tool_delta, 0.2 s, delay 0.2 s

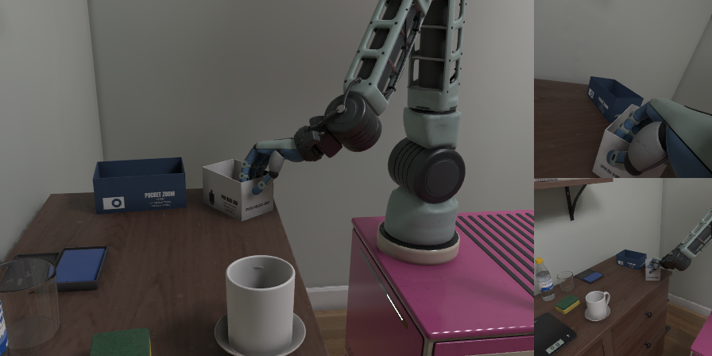R -26 349 920, -49 85 -18, -73 -29 62, 13, tips 13 27 104, 18 53 105, 4 53 105, -11 51 102, -24 53 92. Camera 415, 0 34 94, 100 -1 0

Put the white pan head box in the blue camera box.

R500500500500500500487t500507500i500492500m500493500r500492500l501492500
